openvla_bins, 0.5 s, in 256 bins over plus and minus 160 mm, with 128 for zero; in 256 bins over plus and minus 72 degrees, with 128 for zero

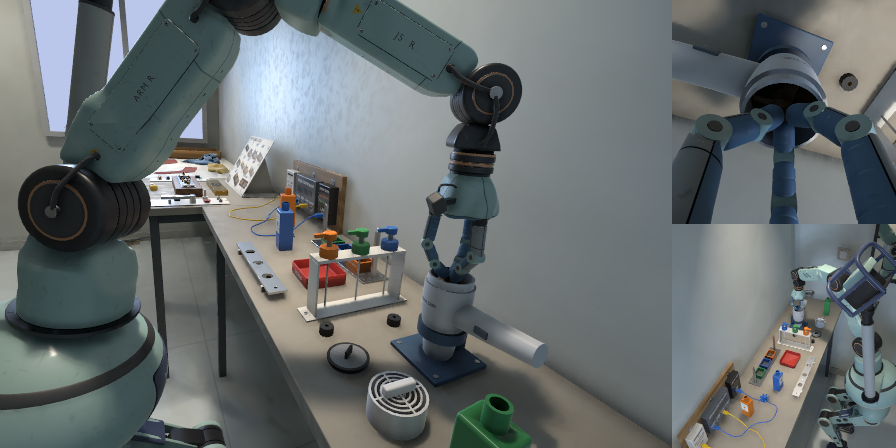R 178 72 516, -7 96 27, -29 -28 92, 3, tips 0 -9 146, 9 5 146, -8 5 146. Base. Camera 351, 8 -96 -28

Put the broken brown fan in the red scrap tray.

129 120 126 128 128 128 88 128 151 109 102 113 97 154 113 96 128 128 128
